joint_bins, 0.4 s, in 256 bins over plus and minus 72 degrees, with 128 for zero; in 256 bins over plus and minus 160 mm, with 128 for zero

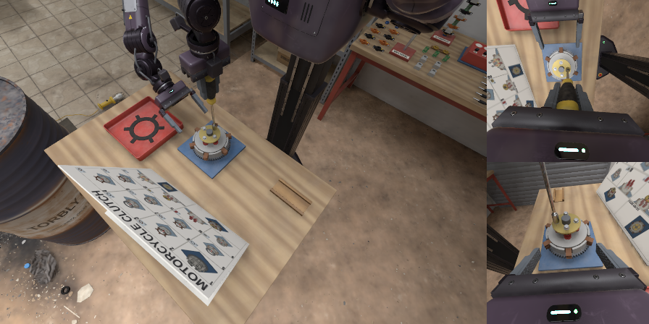R joints 76 73 -127 107 -14 34 -148, 340 -179 936, 0 84 -54, 100 0 0, 110. L joints 118 -5 -106 108 -63 21 107, 316 -95 1104, 0 0 -100, -99 14 0, 29. Torso joints 861. Base. Camera 611 255 1539, -38 -28 -88, -65 76 4

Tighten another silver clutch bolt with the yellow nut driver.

128 128 128 128 128 128 128 254 140 126 120 132 144 133 48 1 128 128 128 128
